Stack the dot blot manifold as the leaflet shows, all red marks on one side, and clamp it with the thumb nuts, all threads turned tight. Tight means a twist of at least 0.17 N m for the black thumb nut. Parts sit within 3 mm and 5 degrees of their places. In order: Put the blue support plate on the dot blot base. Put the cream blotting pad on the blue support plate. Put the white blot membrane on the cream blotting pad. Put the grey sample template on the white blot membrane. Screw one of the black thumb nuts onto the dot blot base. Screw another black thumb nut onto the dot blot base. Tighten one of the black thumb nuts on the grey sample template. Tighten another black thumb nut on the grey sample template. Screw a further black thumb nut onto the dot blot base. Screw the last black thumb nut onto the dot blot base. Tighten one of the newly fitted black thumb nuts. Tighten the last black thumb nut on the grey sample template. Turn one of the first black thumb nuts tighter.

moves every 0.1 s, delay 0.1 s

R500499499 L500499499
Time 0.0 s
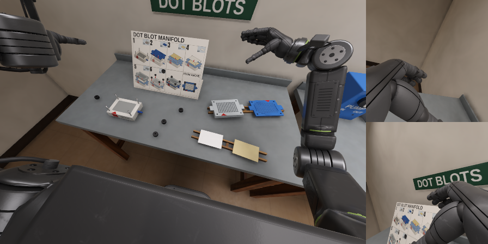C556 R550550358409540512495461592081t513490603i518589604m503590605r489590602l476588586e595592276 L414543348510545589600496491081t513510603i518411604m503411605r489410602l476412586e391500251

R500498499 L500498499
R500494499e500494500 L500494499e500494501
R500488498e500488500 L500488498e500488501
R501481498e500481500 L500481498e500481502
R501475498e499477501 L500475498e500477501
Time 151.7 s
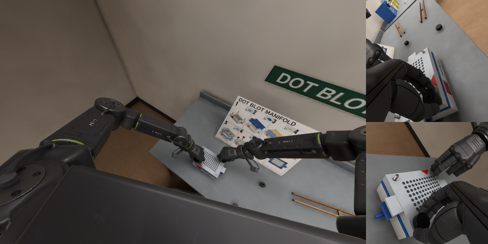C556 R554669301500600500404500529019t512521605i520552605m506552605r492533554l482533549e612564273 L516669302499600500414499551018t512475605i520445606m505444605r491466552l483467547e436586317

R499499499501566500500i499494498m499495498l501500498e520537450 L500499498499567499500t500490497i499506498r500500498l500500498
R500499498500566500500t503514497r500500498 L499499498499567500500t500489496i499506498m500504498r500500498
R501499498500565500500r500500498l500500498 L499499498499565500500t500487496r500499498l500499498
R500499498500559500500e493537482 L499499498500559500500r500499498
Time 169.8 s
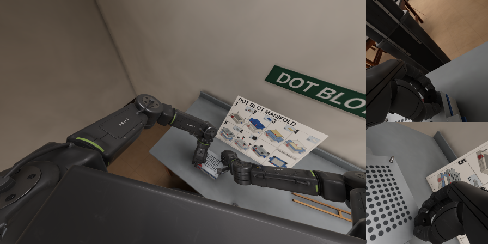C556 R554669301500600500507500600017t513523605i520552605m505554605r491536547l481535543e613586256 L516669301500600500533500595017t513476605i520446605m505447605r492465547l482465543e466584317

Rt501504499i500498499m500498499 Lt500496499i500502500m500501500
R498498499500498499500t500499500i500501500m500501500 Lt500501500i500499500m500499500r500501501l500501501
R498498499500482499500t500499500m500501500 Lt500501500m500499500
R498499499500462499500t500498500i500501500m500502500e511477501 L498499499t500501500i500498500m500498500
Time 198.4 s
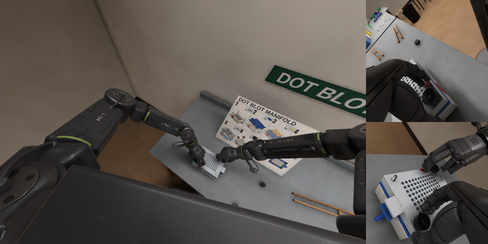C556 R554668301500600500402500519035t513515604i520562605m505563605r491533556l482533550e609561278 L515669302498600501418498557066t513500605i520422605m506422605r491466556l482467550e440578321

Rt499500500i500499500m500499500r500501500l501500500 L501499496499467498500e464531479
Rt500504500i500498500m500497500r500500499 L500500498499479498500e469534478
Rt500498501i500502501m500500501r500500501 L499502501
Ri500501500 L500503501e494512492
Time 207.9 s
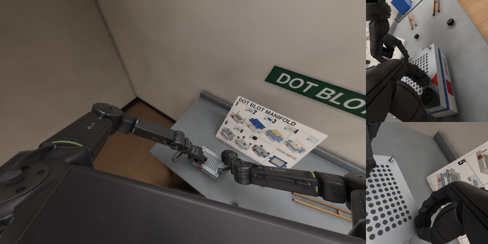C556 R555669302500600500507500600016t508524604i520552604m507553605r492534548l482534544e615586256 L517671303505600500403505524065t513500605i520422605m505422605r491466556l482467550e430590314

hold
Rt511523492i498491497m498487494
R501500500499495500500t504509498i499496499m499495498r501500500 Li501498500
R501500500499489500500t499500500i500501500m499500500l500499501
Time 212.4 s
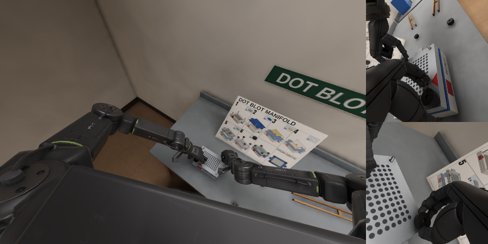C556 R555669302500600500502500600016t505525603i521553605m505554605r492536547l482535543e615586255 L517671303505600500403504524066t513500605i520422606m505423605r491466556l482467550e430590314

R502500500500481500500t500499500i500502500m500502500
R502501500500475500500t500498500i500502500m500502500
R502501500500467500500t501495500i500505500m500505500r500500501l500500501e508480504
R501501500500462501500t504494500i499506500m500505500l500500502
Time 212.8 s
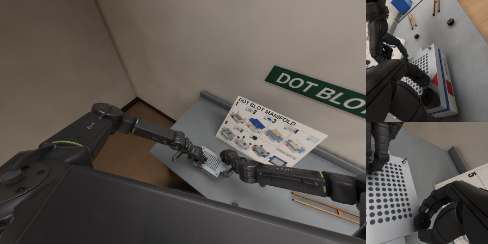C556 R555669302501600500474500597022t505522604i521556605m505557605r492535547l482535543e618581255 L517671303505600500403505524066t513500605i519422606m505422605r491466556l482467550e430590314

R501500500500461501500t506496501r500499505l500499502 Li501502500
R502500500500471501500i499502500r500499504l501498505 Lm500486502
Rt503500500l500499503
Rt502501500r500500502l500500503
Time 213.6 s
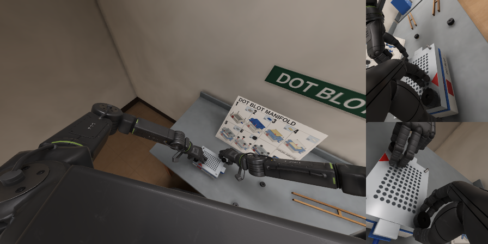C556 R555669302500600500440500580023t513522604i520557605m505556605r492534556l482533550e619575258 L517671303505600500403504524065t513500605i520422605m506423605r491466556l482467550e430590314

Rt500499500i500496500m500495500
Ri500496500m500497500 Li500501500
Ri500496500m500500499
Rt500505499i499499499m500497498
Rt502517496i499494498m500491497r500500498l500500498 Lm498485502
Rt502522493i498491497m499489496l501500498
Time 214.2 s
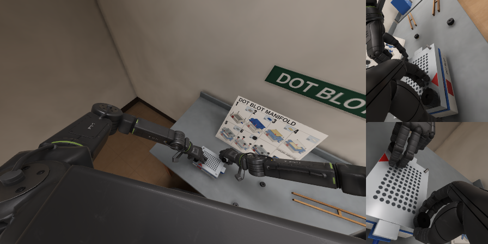C556 R555669302500600500441500580019t513523604i520554605m505554605r492534555l482533550e619575258 L517671303505600500403504524066t513500605i520421605m505422604r491466556l482467550e430590314

Rt502520494m499489496r500500497
Ri499490497m499488495l501500498
Rr500500498
Rr500500498l500500498
hold
R501501500500507500500t501519493r500500498l500500498
R501501500500515500500 Li501502500m499485502
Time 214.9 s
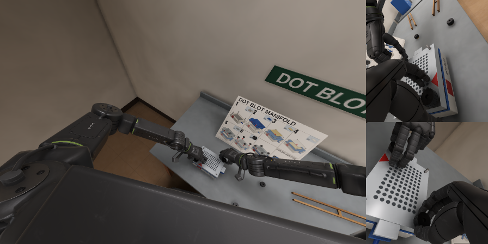C556 R555669302500600500441500581017t513524604i520553605m505553605r492534551l482533546e619575258 L517671303505600500403504524066t513500605i520421605m505422604r491466556l482467550e430590314

R501501500500525500500i498492497r500500498l500501498e498514491
R502500500500532500500t502521493i498491497m500488495r500500498
R501500500500537500500t504522492m500487494l500501498
R502500500500537500500t506524492i498490497m500486494r500501498
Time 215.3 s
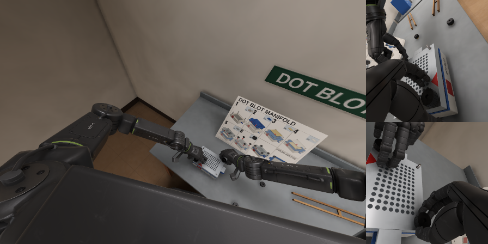C556 R555669302500600500467500594016t509524604i520552605m505553605r492534549l482534544e618581255 L517671303505600500403504524065t513500605i520422605m505422604r491466556l482467550e430590314

R502500500500533500500t508526490i497489496m499485493l500501499
R503500500500526500500t510527489i497489496m499484492e492514502 Li500501501
R503500500500517500500r499501499
Rt511526489i497488495 Lm499486502
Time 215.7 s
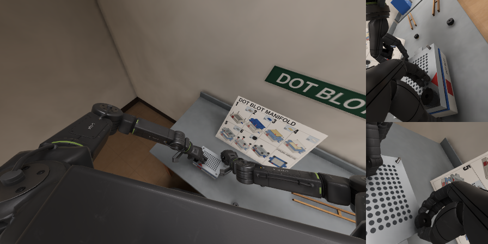C556 R555669302500600500503500600015t507525604i520552605m504553605r492535547l482535543e615587255 L517671303505600500403505524066t513500605i521422605m505422605r491466556l482467550e430590314

Li499501500
hold
Rt512527488r500501500
Rt510522492i498490496m500487494
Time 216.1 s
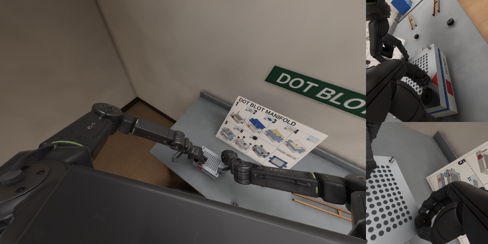C556 R555669302500600500507500600015t507525604i520552605m504553605r491535547l482535543e615587255 L517671303505600500403505524066t513500605i520422605m505422605r491466556l482467550e430590314

R503500500500499500500t504509498i499496499m500495498
R503499500500498500500t500499500i500501500m500501500r500499500
Rt500499500
Rt500498500i499502500m500501500 Lm500486502
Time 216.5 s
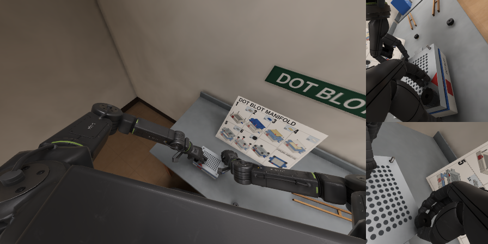C556 R555669302500600500506500600018t507524604i521553605m504555606r491535547l482535543e615587255 L517671303505600500403505524066t513500605i520422605m505422605r491466556l482467550e430590314

Rt500498500i499502500m500502500
Rt501495500i500504500m500505500r500500501l500500501 Lm500486502
Rt503495500i500506500m501505500r500500503l501498502
R501501500t504497501i500504500r500499503l500498504 Li499500500
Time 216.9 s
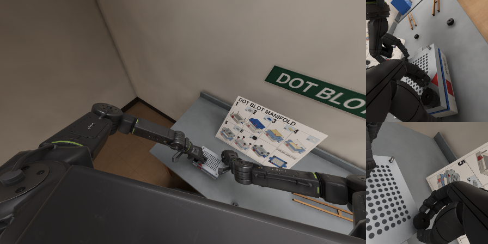C556 R555669302500600500506500600025t507520604i520557605m504558606r491535548l482535543e615586255 L517671303505600500403505524065t513500605i520422605m505422605r491466556l482467550e430590314

Rt504499501r500499506l500499503
Rt503499500i500502500m501502499
Rt502493500i500507500m501507500l500500501
R501499501m501507500r500500502l500500501 Le506508497
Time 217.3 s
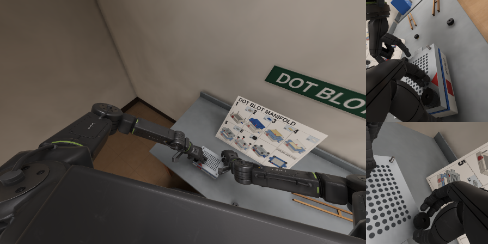C556 R555669302500600500506500600031t512518604i520561605m505561605r492534554l482533547e615586255 L517671303505600500403505524066t513500605i520422605m505422605r491466556l482467550e430590314

R501496501 L500510499
R501492501r500500501l501500501 L500505499e501508495
R502484500l501500501 L500496499e498506495
R501476499l500500501 L500484499m500486501e493504495
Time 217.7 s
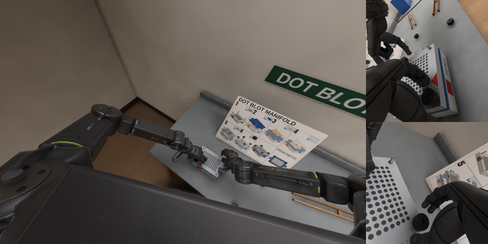C556 R555667302500600500506500600043t513511604i520567605m506567605r492534555l482533548e616585254 L517670302503600500403503524067t513500605i519422605m505420606r491466556l482467550e428592312

R501466499503500501500l500500501 L500466498i501500500e487502494
R500459497506500502500l500500501 L498449499501500502500m500507499e481500492
R499460497511500503500 L489446503506498498500m500512499e470501485
R499468497515500504500 L478451510512496496500m500511499e460502478
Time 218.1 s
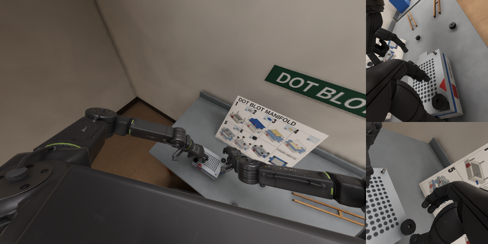C556 R555655301498600504506496600044t513511604i520567605m506567605r492534555l482533549e618580250 L516658302500600501403500524070t513500605i520422605m505413606r491466556l482467550e421592309

R500475497519500505500l500500501 L465459517516494494500e450501470
R500479497520500506500 L457464523516494494500m500502500e447497465
R500479497521500506500 L452466526515494494500e446488465
R500480496521500506500 L450468528513495495500
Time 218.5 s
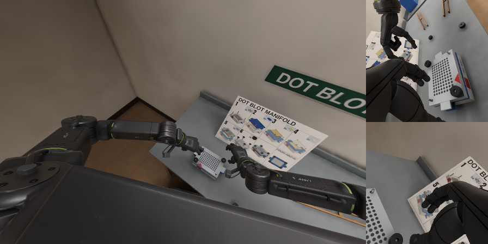C556 R555646302492597525507476597044t513511604i520567605m506567605r492534555l482533550e622578242 L505644308506598518402503518066t513500605i520422605m505421605r491466556l482467550e404591298

R500481496521500506500 L449469528512496495500
R500481496521500507500 L450469528512496495500
R500482497521500507500 L450468528511496495500
R500484497520500507500 L450469528511496495500
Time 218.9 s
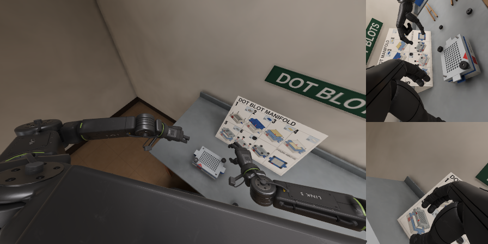C556 R555639302486587547510454588044t513511604i520567605m506567605r492534555l482533550e623579236 L488633318511594532401507513066t513500605i520422605m505421605r491466556l482467550e388579289

R500487497518500506500 L450469528510497495500
R500491497515500505500 L450469528511497495500
R500494498512500503500 L450469529510496494500
R500497498509500502500 L450470529510496494500
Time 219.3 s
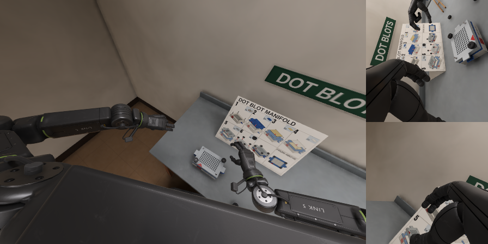C556 R555634302480575564513438577044t513511604i520567605m506567605r492534555l482533550e623580233 L471622328515589543401511511066t513500605i520422605m505421605r491466556l482467550e378562279

L450470529510496494500
L451470528511497494500
L451470528512496494500
L451470528513496493500
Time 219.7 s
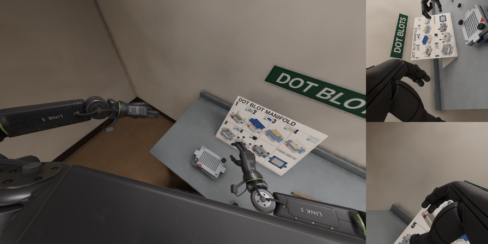C556 R555634302479570568514433573044t513511604i520567605m506567605r492534555l482533550e622581233 L454612339519582554402517508066t513500605i520422605m505421605r491466556l482467550e374550270

L456474525513496493500
L464478520512496492500e496498482
L475484513509497494500e497503486
L484489509507498495500e498504491
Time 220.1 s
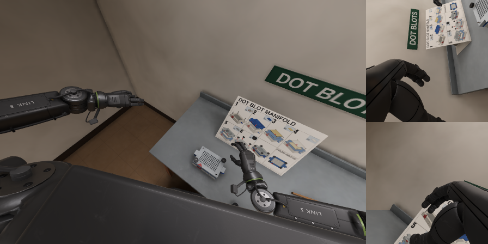C556 R555634302479570568514433573044t513511604i520567605m506567605r492534555l482533550e622581233 L440603348522572566403524507066t513500605i520422605m505421605r491466556l482467550e373547263

L492494504
L497497501
L499499499501500500500
hold
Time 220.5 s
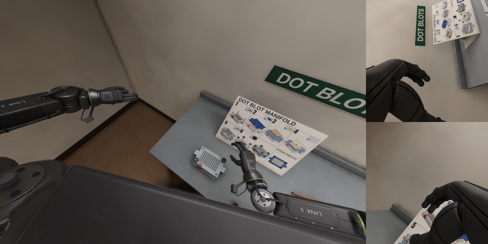C556 R555633302479570568514433573044t513511604i520567605m506567605r492534555l482533550e622581233 L437601350524568570404527507066t513500605i520422605m505421605r491466556l482467550e373547262

hold
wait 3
R500499499 L501499498
R500499498 L502499497
hold
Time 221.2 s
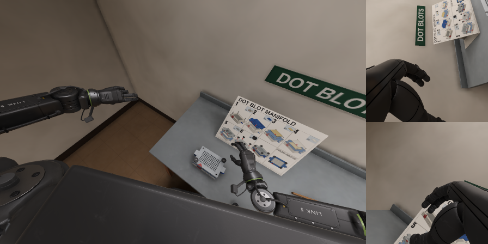C556 R555633302479570568514433573044t513511604i520567605m506567605r492534555l482533550e622581233 L437601349524568570404527507066t513500605i520422605m505421605r491466556l482467550e373547261

hold
hold
R501500499t500501500m500499500
R503501498497499499500i500499500
R507504496493499497500
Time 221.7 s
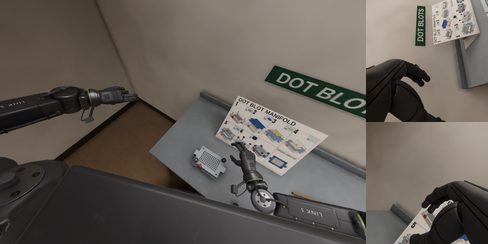C556 R555633301479571568514434573043t513511604i520567605m506567605r492534555l482533550e623580233 L437601349524568570404527507066t513500605i520422605m505421605r491466556l482467550e373547261

R518511491488498495500
R528519485484498494500
R538525480482498493500
R542529478482498493500
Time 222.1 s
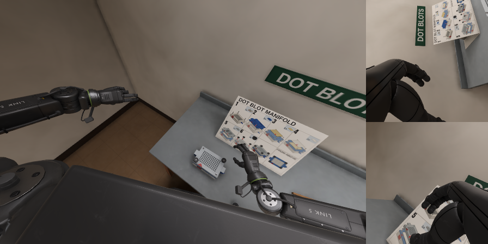C556 R562638298482581556509444582042t513512605i520566605m506566605r492534555l482533550e625573228 L437601349524568570404527507066t513500605i520422605m505421605r491466556l482467550e373547261

R545531477484497493500
R545532476485497494500
R546532476485498495500
R545532476485498495500
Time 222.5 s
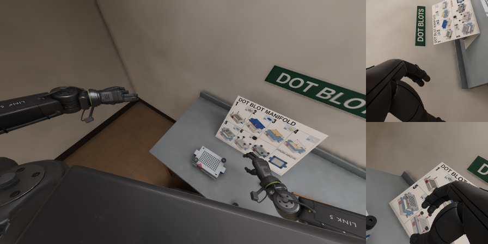C556 R577649290487591540502460592042t513512605i520566605m506566605r492534555l482533550e627566221 L437601349524568570404527507066t513500605i520422605m505421605r491466556l482467550e373547261

R545532476485498495500
R545533476485498494500
R545533477484498494500
R543533478483497494500
